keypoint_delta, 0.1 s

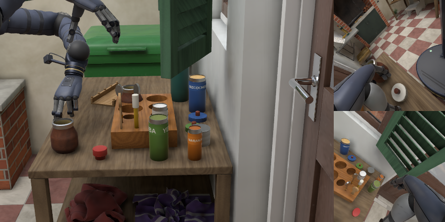R -196 239 1198, 0 100 0, 100 0 2, 96, tips 15 -12 123, 21 106 124, 4 106 125, -13 107 122, -28 104 102. L -330 532 1378, 0 100 0, 23 0 97, 76, tips 15 -1 124, 23 -92 126, 7 -92 125, -10 -40 66, -21 -39 60. Base. Camera 1321, -1 35 94, 100 1 0

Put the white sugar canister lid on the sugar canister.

R500500500500500500500500500t500500500 L498503499502501505499500496t500500500i500500500m500500500r500500500l500500500 B500500500
